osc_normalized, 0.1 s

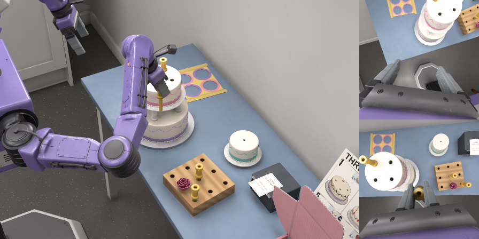R 527 -170 307, 38 6 -92, 16 -99 1, 25. L 376 147 334, 32 -16 -93, -44 -90 0, 94. Base. Camera -41 -1410 1474, 33 65 -69, 89 -45 1

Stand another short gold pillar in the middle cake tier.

[0.025, 0.141, 0.042, 0.006, -0.003, 0.021, 0.99, 0.000, 0.000, 0.000, 0.000, 0.000, 0.000, -1.00, 0.000, 0.000, 0.000]
